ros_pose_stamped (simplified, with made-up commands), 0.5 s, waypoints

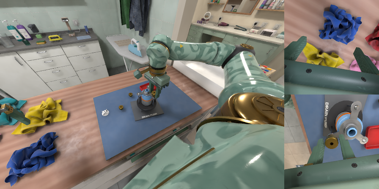R 351 -312 181, 0 -1 -100, 100 -7 0, 34. L 525 222 206, 0 0 -100, 0 100 0, 110. Base. Head -40 46. Camera 132 -52 516, 54 -44 -72, -64 -77 0
right_pose: {position: {x: 0.3507, y: -0.3119, z: 0.1813}, orientation: {x: 0.732, y: 0.681, z: -0.002, w: 0.002}}
right_gripper: {position: 0.0344}
left_pose: {position: {x: 0.5250, y: 0.2219, z: 0.2063}, orientation: {x: 0.000, y: -1.000, z: 0.000, w: 0.000}}
left_gripper: {position: 0.1100}
base: {forward: 0.0000, left: 0.0000, turn_left: 0.000}
head: {pan: -0.691, tilt: 0.800}

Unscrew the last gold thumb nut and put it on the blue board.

right_pose: {position: {x: 0.3508, y: -0.3121, z: 0.1820}, orientation: {x: 0.980, y: 0.198, z: -0.001, w: 0.003}}
left_pose: {position: {x: 0.5252, y: 0.2221, z: 0.2063}, orientation: {x: 0.001, y: -1.000, z: 0.000, w: 0.000}}
